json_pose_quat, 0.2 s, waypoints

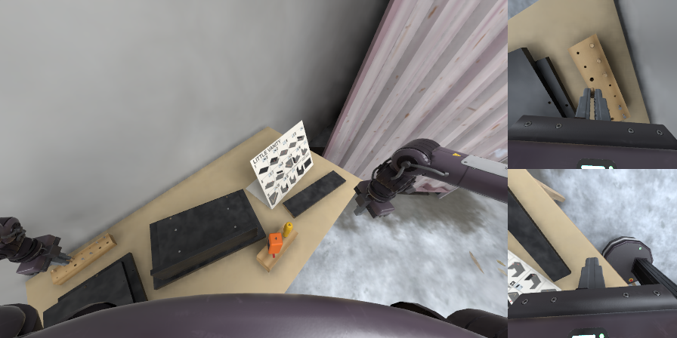R 404 -377 1004, 0 -1 -100, -98 -17 0, 0. L 278 718 855, 0 0 -100, 96 27 0, 6. Base. Head 0 50. Camera 132 2 1572, 64 0 -77, 0 -100 0
{"right": {"position": [0.404, -0.377, 1.004], "rotation": [0.003, 0.766, -0.643, 0.001], "gripper": 0.000}, "left": {"position": [0.278, 0.718, 0.855], "rotation": [0.000, 0.606, 0.796, -0.001], "gripper": 0.006}, "base": [0.000, 0.000, 0.000], "head": [-0.001, 0.871]}

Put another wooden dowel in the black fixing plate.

{"right": {"position": [0.404, -0.378, 1.004]}, "left": {"position": [0.293, 0.688, 0.858], "gripper": 0.000}}
